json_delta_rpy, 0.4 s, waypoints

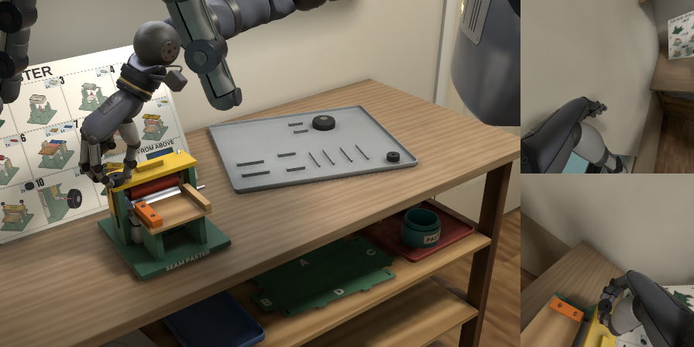R 635 -85 150, 0 0 -100, 77 63 0, 18, tips 15 29 123, 24 62 125, 6 64 125, -10 41 57, -22 41 52. L 397 464 514, 0 0 -100, -100 0 0, 96, tips 15 12 123, 21 -106 124, 4 -106 125, -13 -107 122, -28 -104 102. Base. Camera 282 738 619, 12 -87 -48, -99 -12 -4

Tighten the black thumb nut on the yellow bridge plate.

{"right": {"position": {"x": 0.5, "y": 0.4, "z": -0.3}, "rotation": {"roll": 0.2, "pitch": 0.4, "yaw": -33.1}, "grip": 0.04, "thumb": {"thumb_x": 5.5, "thumb_y": 39.1, "thumb_z": -19.0}, "index": {"index_x": -4.0, "index_y": -19.1, "index_z": -8.0}, "middle": {"middle_x": -0.9, "middle_y": -20.9, "middle_z": -10.0}, "ring": {"ring_x": 0.0, "ring_y": 2.0, "ring_z": -1.0}, "little": {"little_x": 0.2, "little_y": 0.5, "little_z": -0.3}}, "left": {"position": {"x": 0.4, "y": 0.3, "z": 0.2}}, "base": {"forward": -0.2, "left": 0.0, "turn_left": 0.0}}
